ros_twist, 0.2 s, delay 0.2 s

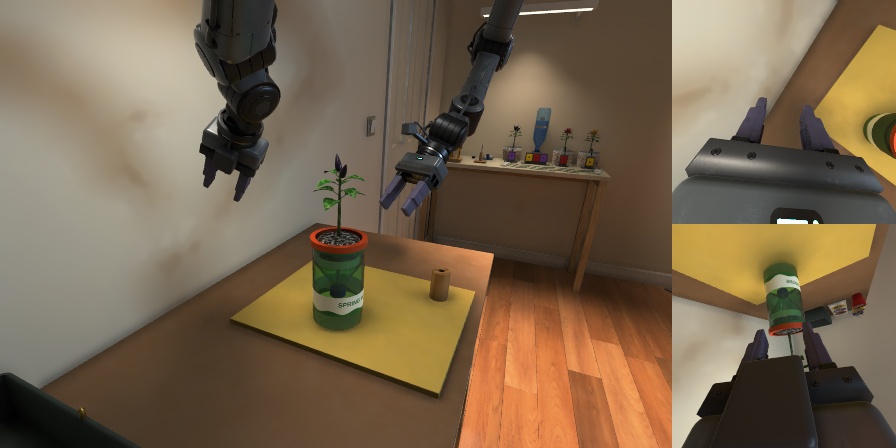R 254 -93 224, 43 60 -67, -82 58 0, 50. L 548 77 281, 49 -38 -79, -87 -23 -43, 48. Base. Camera 176 670 443, 25 -91 -33, -96 -27 2

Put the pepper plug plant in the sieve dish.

right_twist: {linear: {x: 0.000, y: 0.000, z: 0.000}, angular: {x: 0.00, y: 0.00, z: 0.00}}
right_gripper: {position: 0.050}
left_twist: {linear: {x: 0.000, y: 0.000, z: 0.000}, angular: {x: 0.00, y: 0.00, z: 0.00}}
left_gripper: {position: 0.048}
cmd_vel: {linear: {x: 0.000, y: 0.000}, angular: {z: 0.00}}
